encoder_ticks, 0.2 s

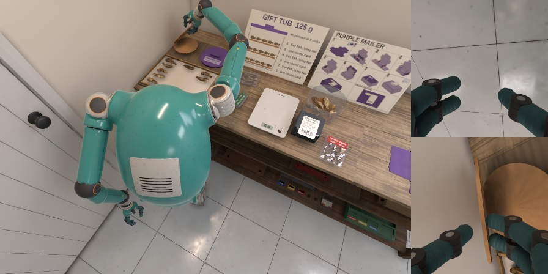R joints 119 46 -67 59 -84 58 -11, 760 -35 922, 44 50 -75, -50 -56 -66, 14, tips 0 -16 145, 12 15 147, -12 17 146. L joints -33 13 -17 78 -164 30 -39, -250 251 340, -30 -11 -95, 77 -61 -17, 39, tips 0 29 146, 12 -28 146, -12 -28 146. Torso joints 326. Base. Camera -454 -212 1678, 51 4 -86, 4 -100 -3
3397,2574,1282,2722,1096,2705,1928,14,0,-16,145,12,15,147,-12,17,146,1670,2201,1857,2940,186,2388,1602,39,0,29,146,12,-28,146,-12,-28,146,326,0,0,2048

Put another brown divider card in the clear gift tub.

3397,2574,1282,2722,1096,2705,1928,6,0,-11,145,12,10,147,-12,13,146,1670,2201,1857,2940,186,2388,1602,40,0,28,145,12,-28,146,-12,-28,146,326,0,0,2048
